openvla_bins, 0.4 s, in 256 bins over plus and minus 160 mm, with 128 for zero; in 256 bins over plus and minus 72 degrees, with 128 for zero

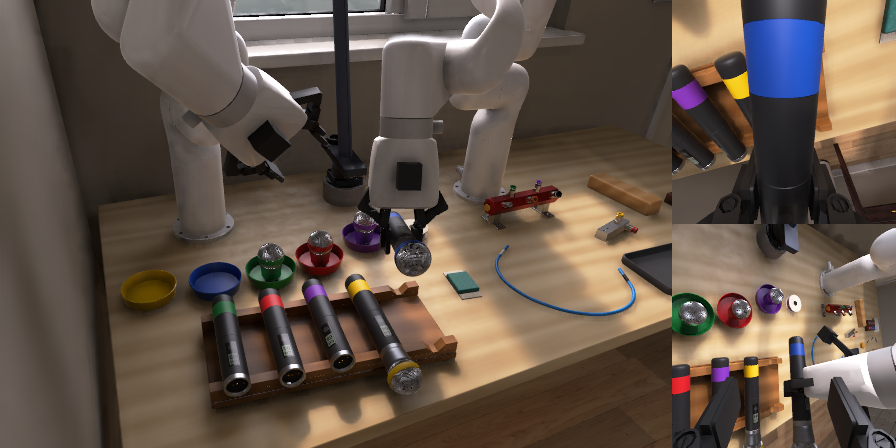R -58 -100 714, 42 29 86, 76 -62 -16, 72. L 98 19 785, -1 97 26, 100 0 3, 34. Camera 585, 4 -85 -52

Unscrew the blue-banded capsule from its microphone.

129 128 129 129 128 130 205 93 96 157 94 155 130 0
